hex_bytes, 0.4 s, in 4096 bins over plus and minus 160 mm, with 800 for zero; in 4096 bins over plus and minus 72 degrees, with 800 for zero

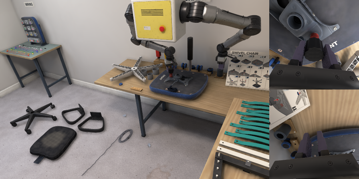R 615 822 1539, 0 100 -1, -54 -1 -84, 18. L 211 844 1649, 0 100 0, -99 0 -11, 43. Base. Camera 1640, -7 52 85, 99 14 0

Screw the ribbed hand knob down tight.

800800800800800800CFA7FE7FC8027FD7FFD18989800800800
